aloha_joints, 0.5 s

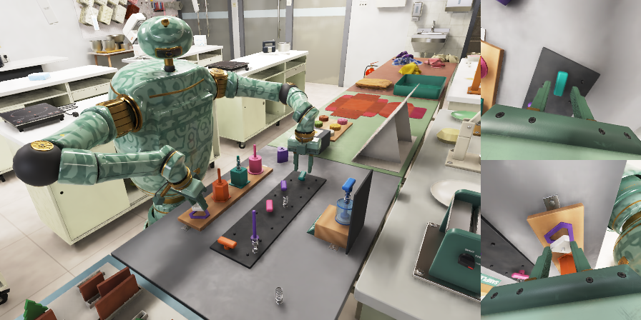R joints 114 64 -124 143 95 -55 2, 328 -162 57, 0 42 -91, -100 1 0, 37. L joints 85 44 -79 102 115 -112 15, 510 211 57, 0 0 -100, 98 19 0, 39. Torso joints 248. Base. Camera 917 -719 616, -53 71 -46, 82 58 -5
[1.481, 0.765, -1.370, 1.786, 2.004, -1.961, 0.261, 0.36, 1.982, 1.121, -2.163, 2.492, 1.656, -0.968, 0.027, 0.34, 0.248, 0.000, 0.000, 0.000]

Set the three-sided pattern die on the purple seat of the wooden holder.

[1.479, 0.764, -1.372, 1.789, 2.001, -1.959, 0.265, 0.36, 1.975, 1.122, -2.165, 2.491, 1.645, -0.965, 0.031, 0.30, 0.248, 0.000, 0.000, 0.000]
